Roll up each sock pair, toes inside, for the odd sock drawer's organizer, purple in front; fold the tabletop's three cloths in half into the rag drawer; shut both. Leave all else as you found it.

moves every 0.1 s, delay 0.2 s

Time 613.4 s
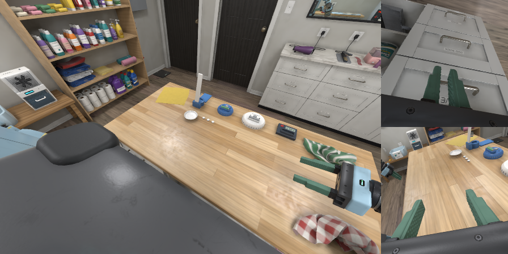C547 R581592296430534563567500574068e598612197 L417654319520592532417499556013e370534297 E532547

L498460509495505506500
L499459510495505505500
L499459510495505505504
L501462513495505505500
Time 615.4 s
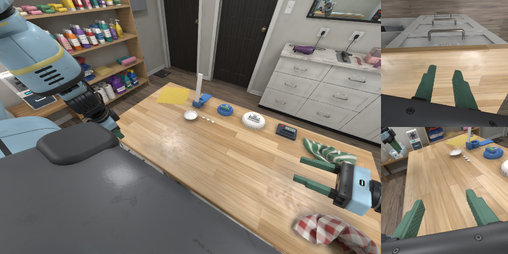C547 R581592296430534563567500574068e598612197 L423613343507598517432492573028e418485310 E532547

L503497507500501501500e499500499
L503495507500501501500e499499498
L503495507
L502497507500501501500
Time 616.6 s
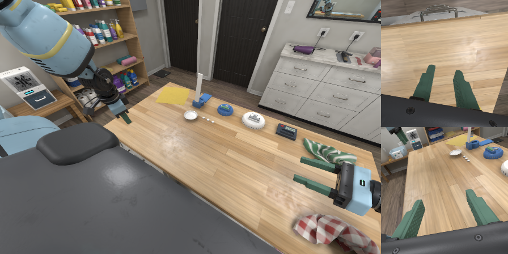C547 R581592296430534563567500574068e598612197 L429604358504599517438489578031e419484309 E532547

L500500500
hold
hold
L500500500500501500500 E491501
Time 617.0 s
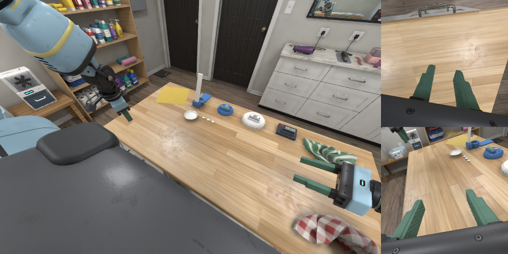C547 R581592296430534563567500574068e598612197 L430603360503599517438489578031e419484309 E532547

E468502
E436503
E403505
E377506
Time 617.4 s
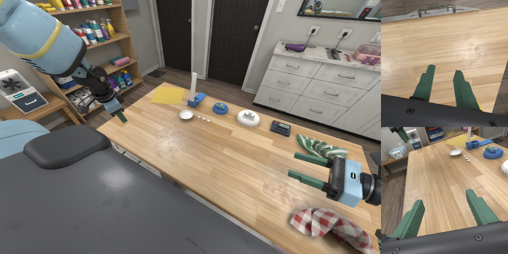C547 R573592304424534555558500581068e602612208 L415603351502599517430489571031e410484299 E526547

E363507
E360507
E372506
E397505
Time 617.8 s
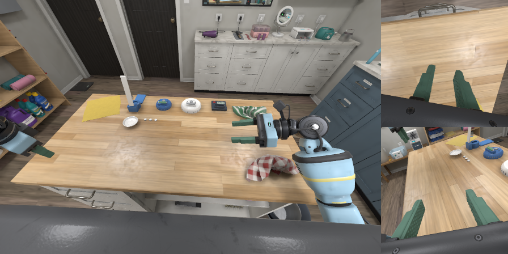C549 R522592332406534506507500600068e598611265 L364603288492599515403489523031e387484241 E494549

E432503
hold
hold
hold
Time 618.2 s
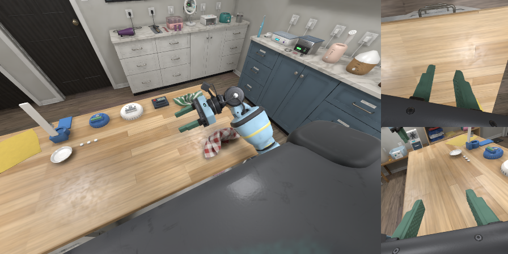C550 R486591333410534473472500596068e580611297 L352602238488599512401489488031e390483202 E474550

hold
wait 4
R499500499502499500500
R498499498505497499500
R496499497507495498500e502491510
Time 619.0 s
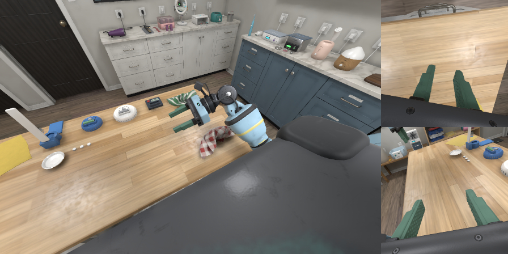C550 R483591333411534471469500595068e578611299 L352602234487599511402489486031e391483199 E472550

R495499496510493497500e504488514
R496499496513492497500e504486516
R497501495515490496500e504484518 L500501500
R498501496517488495500e505480520
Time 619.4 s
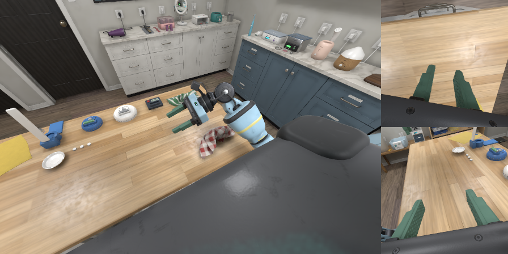C550 R481591331414541468461489591068e578606305 L352602234487599511402489486031e390483199 E472550

R499503497519487494500e506477522
R502506498521486494500e508474522
R506508500522485493500e510471522
R511508503522484492500e510468521
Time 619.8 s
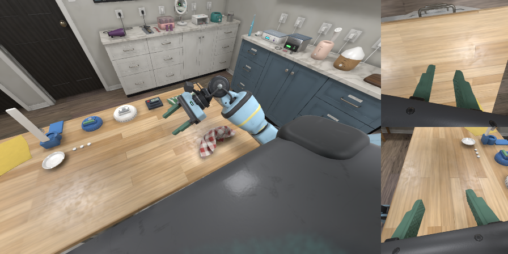C550 R480592329424556467444470577068e581597314 L352603234487599511402489486031e390483199 E472550

R515510507522483490500e512466519
R520512510521483490500e513464517
R526512514520484489500e516464514
R531512516519484488500e517464511
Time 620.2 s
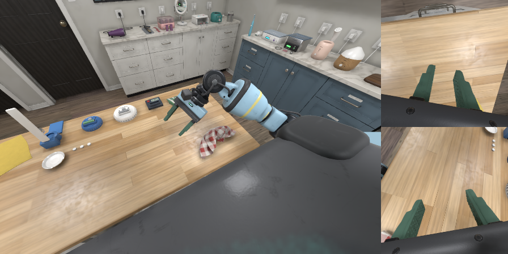C550 R485597332440575472423457548068e586582322 L352603234487599511402489486031e390483199 E472550

R535510519518484488500e519463508
R539509521516485488500e520464504
R543508521514486487500e521466500
R546507521512487487500e521469497
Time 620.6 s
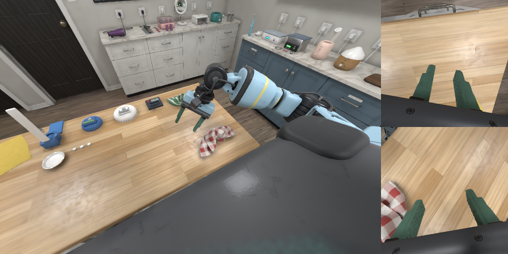C550 R499602339460590484409463516068e594566326 L352603234487599511402489486031e390483199 E472550

R547506519510489488500e521472495
R547505517508490489500e522475492
R546503515506491490500e521478490
R544502512505492491500e519481489
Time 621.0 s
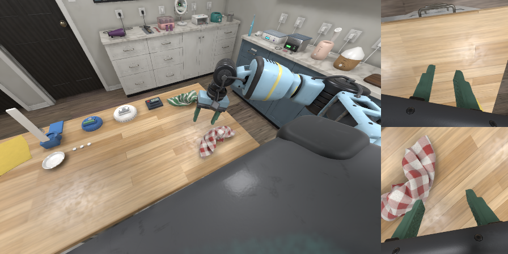C550 R519605347479598495402479493068e604554323 L352603234487599511402489486031e390483199 E472550

R541503509503492492500e518485489
R537502507502493493500e516488489
R533502505501495494500e513491490
R528501503501496495500e512492490
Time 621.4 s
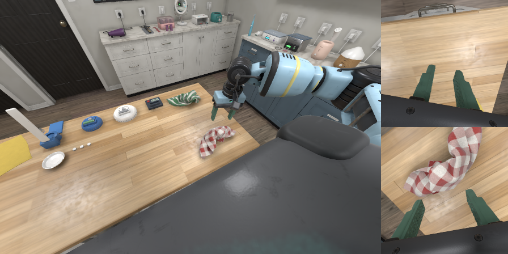C550 R536606352491600499402491481068e610548320 L352602234487599511402489486031e390483199 E472550

R523502501501496496500e509494492
R518501500500497497500e508496493
R513502500500498498500e504498496
R507501501
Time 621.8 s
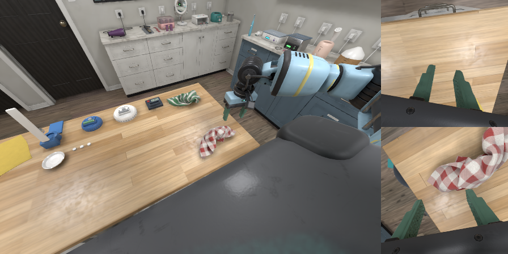C550 R548607353498600500403498474068e615544315 L352602234487599511402489486031e390483199 E472550

R503500500
hold
hold
R501507501500502500495
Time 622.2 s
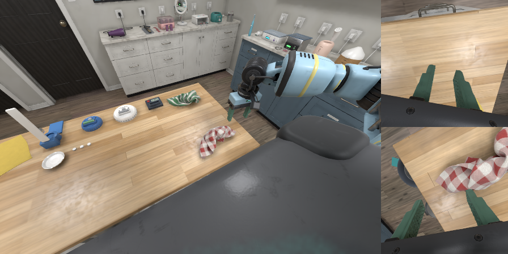C550 R552607353500600500404500472068e617544313 L352602234487599511402489486031e390483199 E472550

R502516501500505500477
R504527500500508499500
R505535500500510500486
R505536501500510500500
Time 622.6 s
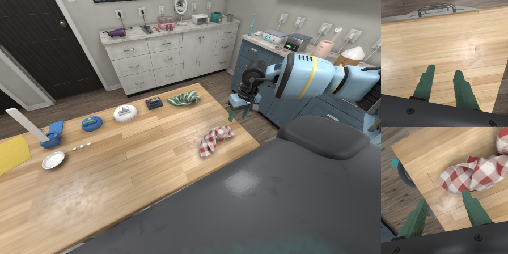C550 R553611354500600500403500476049e617545314 L352602234487599511402489486031e390483199 E472550

R504531501500508500500
R502523500500505500500
R501516500
R500512500
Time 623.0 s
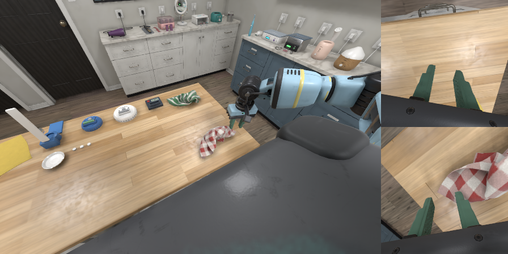C550 R554626354500600500400500490035e616549315 L352602234487599511402489486031e390483199 E472550

R500511500
R500510500
R500509500
R501507500
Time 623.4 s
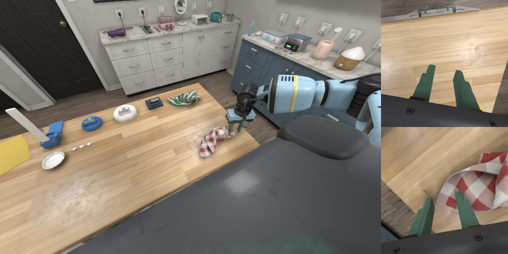C550 R554632354500600500400500491035e615550315 L352602234487599511402489486031e390483199 E472550

R501508500500500500497
hold
R502508499500500499490
R502508499500500498490
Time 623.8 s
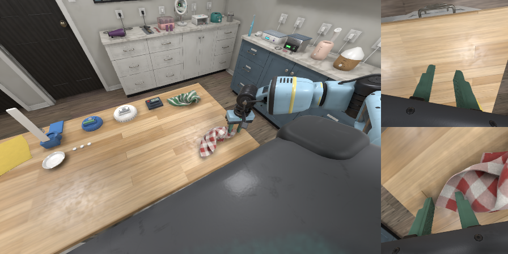C550 R554633355499600500400499491032e615550316 L352603234487599512402489486031e390483199 E472550

R504508498499500498491
hold
R505508498499500498493
R505508497
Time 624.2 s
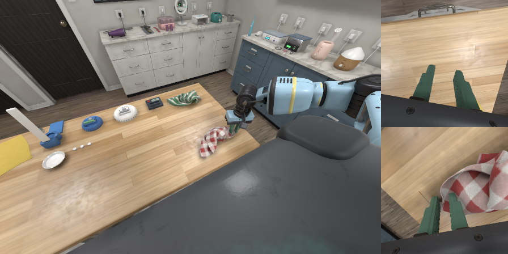C550 R554632354498600501400498491015e615550316 L352603234487599511402489486031e391483199 E472550

hold
R505508497
R505508496
hold
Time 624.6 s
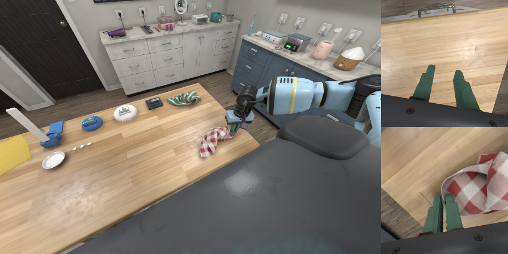C550 R554632354499600501400499491007e615550316 L352603234487599511402489486031e391483199 E472550

hold
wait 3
R503505498
R502501498499501499500
R499494498500501499495
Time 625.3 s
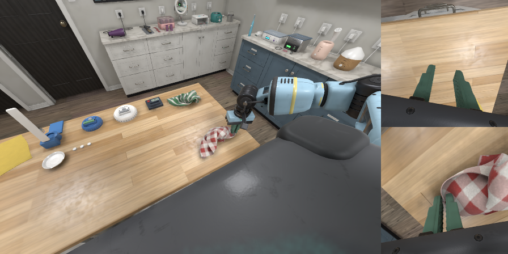C550 R554632353499600500400499491006e615550315 L352603234487599511402489486031e391483199 E472550

R497486499500502499500
R494478500500502500500
R493475500499503500500e500490501
R491472500500504500500
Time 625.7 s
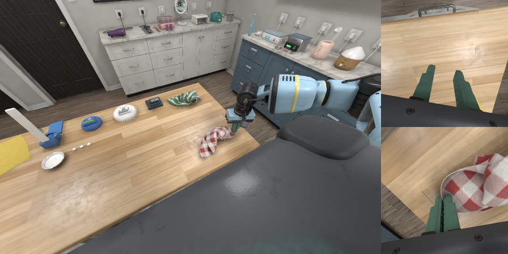C550 R553628353500600500400500493002e615550315 L352602234487599511402489486031e390483199 E472550

R489471499500505500500
R488470498499507500500
R485468497499508500500
R483467497500509500500
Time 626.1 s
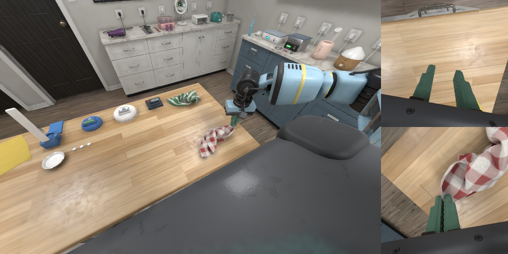C550 R549614352500600500400500502002e615545316 L352602234487599511402489486031e390483199 E472550

R482467497500509500500
R482467497500509500500
R483467496500510500500
R482466496500510500500
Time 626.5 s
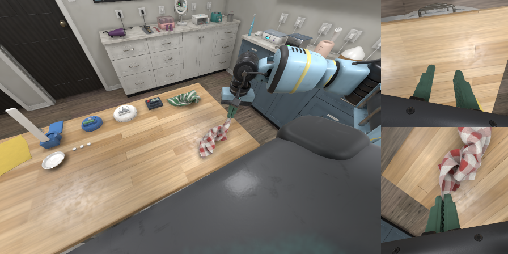C550 R541600351500600500401500515002e611542319 L352602234487599511402489486031e391483199 E472550

R482466497499510500500e485487510
R482467497499510500500e486485509
R481468496500510500500
R479470495500510500500
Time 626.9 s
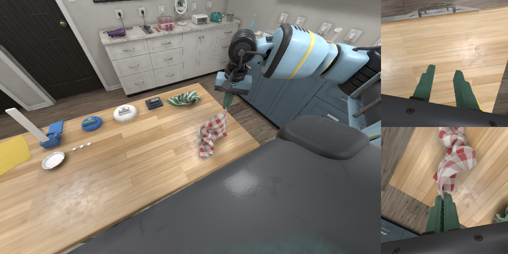C550 R534585349500600500404500530002e605537323 L352602234487599511402489486031e391483199 E472550

R476472495500511500500
R474474494500512500500
R472476493500513500500
R470477493500513500500
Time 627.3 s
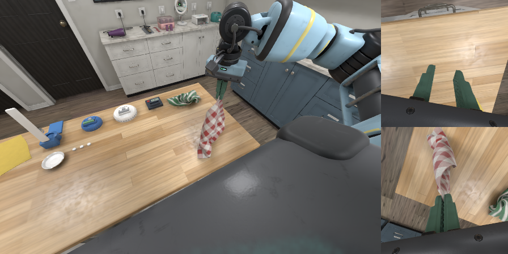C550 R524572347500600500411500545002e596531327 L352602234487599511402489486031e391483199 E472550

R469478493500513500500
R469480492500513500500e473483506
R469481492500513500500
R468484491500512501500
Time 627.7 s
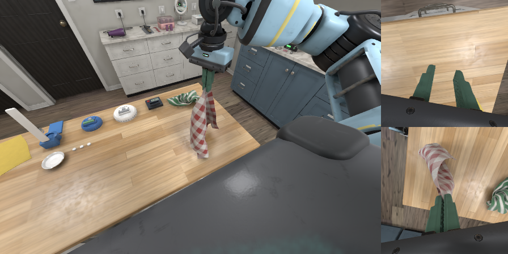C550 R511562343500600500421500562002e584525331 L352602234487599511402489486031e391483199 E472550

R467488489500512501500
R466492488500512500500
R465495487500512500500
R464497487500511500500
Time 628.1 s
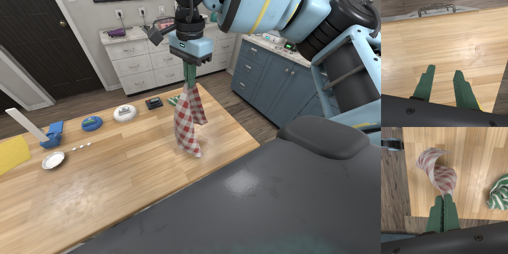C550 R498557340500600500433500574002e574521332 L352602234487599511402489486031e390483199 E472550

R464497487500511501500e468489498
R469497488500510501500
R475497490500508500500
R482498493500506500500
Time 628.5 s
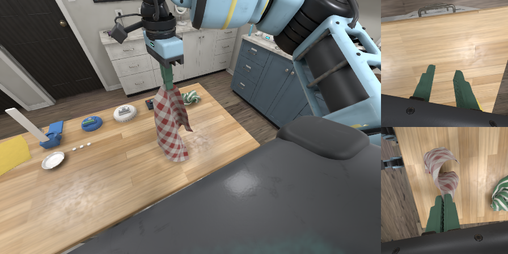C550 R482555333500600500448500585002e557516332 L352602234487599511402489486031e391483199 E472550

R489500496500504500500
R494500498
hold
hold
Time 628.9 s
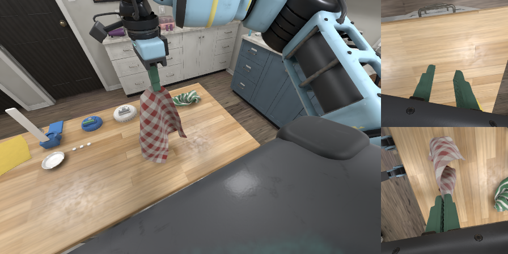C550 R476555331500600500453500588002e551515331 L352602234487599511402489486031e391483199 E472550

hold
E508498
E530492
E556485
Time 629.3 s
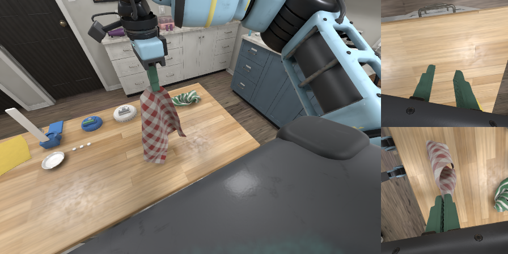C550 R477555331500600500453500588002e552515331 L352602235487599511402489486031e390483199 E472550

E570481
E561483
hold
hold
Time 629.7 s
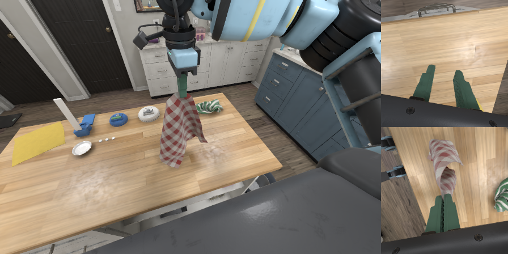C546 R502556333500600500477500597002e575516314 L358604270491599514401489511031e386485226 E487546

hold
hold
hold
hold
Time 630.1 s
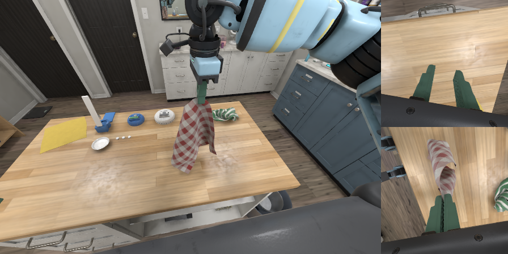C545 R508557333500600500482500598002e580517310 L360604278491599515402489517031e386485233 E490545

hold
hold
hold
hold
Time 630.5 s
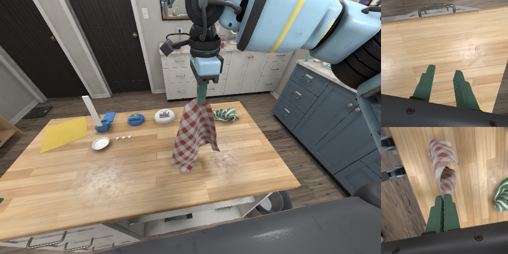C545 R508557333500600500482500598002e580517310 L360604278491599515402489517031e386485233 E490545

hold
hold
hold
hold
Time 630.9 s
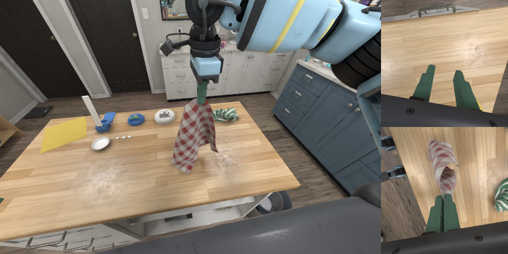C545 R508557333500600500482500598002e580517310 L360604278491599515402489517031e386485233 E490545

hold
hold
hold
hold
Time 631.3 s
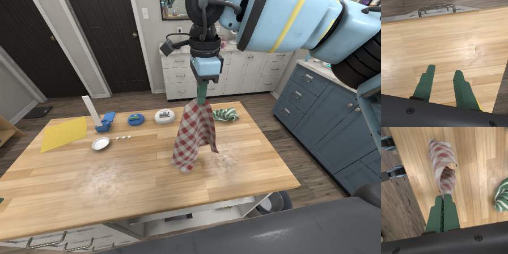C545 R508557333500600500482500598002e580517310 L360604278491599515402489517031e386485233 E490545

hold
hold
hold
hold
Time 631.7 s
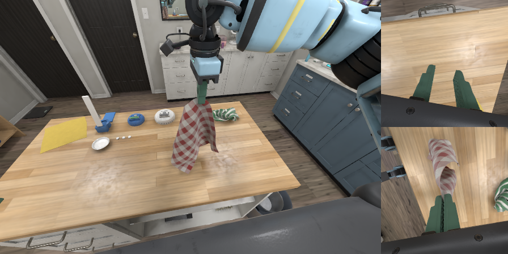C545 R508557333500600500482500598002e580517310 L360604278491599515402489517031e386485233 E490545

hold
hold
hold
hold
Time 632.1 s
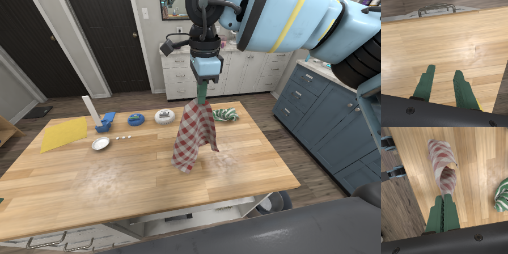C545 R508557333500600500482500598002e580517310 L360604278491599515402489517031e386485233 E490545

hold
hold
hold
hold
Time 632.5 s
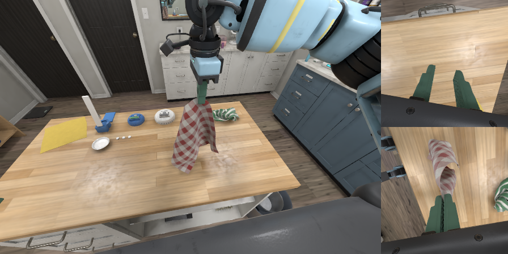C545 R508557333500600500482500598002e580517310 L360604278491599515402489517031e386485233 E490545

hold
hold
R501497500500503500500
R501492500500507500500
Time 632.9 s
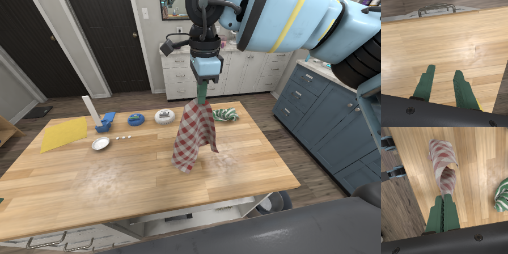C545 R508557333500600500482500598002e580517310 L360604278491599515402489517031e386485233 E490545

R502486500500511500500
R503482500500515500500
R503480501500517500500
R503480501500518500500
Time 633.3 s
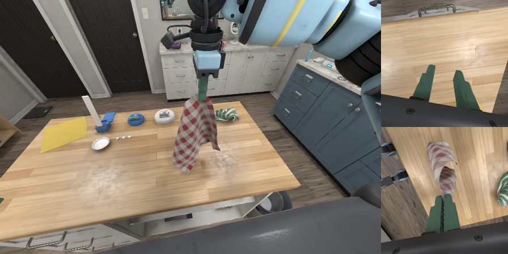C545 R509551333500600500498500600002e580514308 L360604278491599515402489517031e386485233 E490545

R502484501500519500500
R502489500500519500500
R502495500500518500500
R501498501501518500500
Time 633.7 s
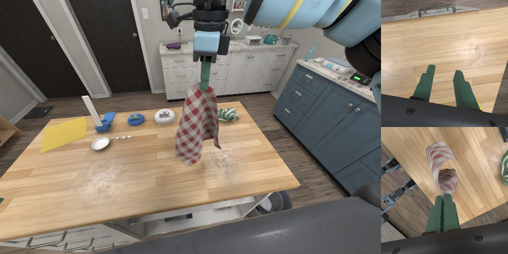C545 R510544333500600500526500597002e579510307 L360604278491599515402489517031e386485233 E490545

R500499500500519500500
R500499500500519500500e499493497
R501499500500519500500
R501499500500518500500
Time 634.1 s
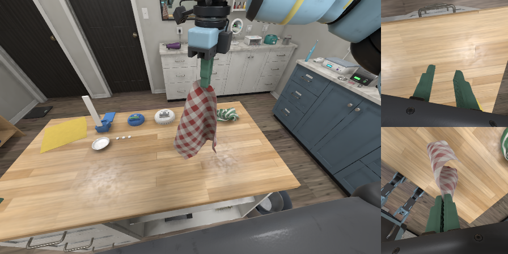C545 R511544333500600500549500587002e580509306 L360604278491599515402489517031e386485233 E490545

R501500500500518500500
R500499500500519500500
R500499500500519500500
R500499500500519500500
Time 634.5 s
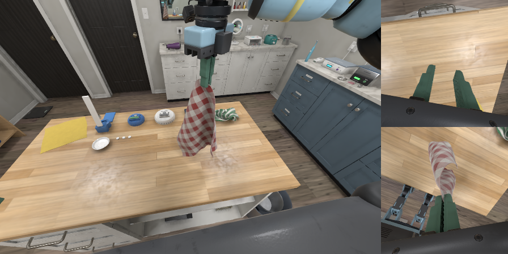C545 R511544333500600500571500571002e580507305 L360604279491599515402489517031e386485233 E490545

R501499500500518500500
R501499500500518500500
R501500501500519500500
R500500501500519500500
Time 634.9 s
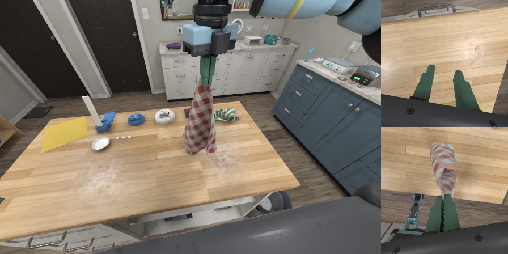C545 R511543333500600500588500548002e580505304 L360604279491599515402489517031e386485233 E490545

R500499500500518500500e499494497
R500498500500518500500
R501499500500519500500
R501500500500519500500
